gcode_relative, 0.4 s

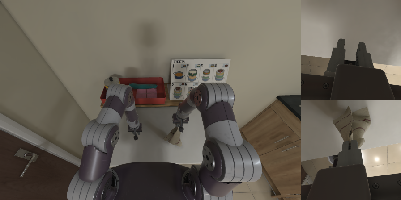R 419 -193 308, 10 -2 -99, 0 -100 2, 2. L 410 105 198, 6 -1 -100, 0 -100 1, 23. Base. Head 0 48. Camera 22 -1 1013, 67 0 -74, 0 -100 0

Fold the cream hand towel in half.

T1 G91 G1 X-12.5 Y48.3 Z52.1 A1.1 B-0.2 C-0.2 S0.0
T2 G91 G1 X0.0 Y0.4 Z0.0
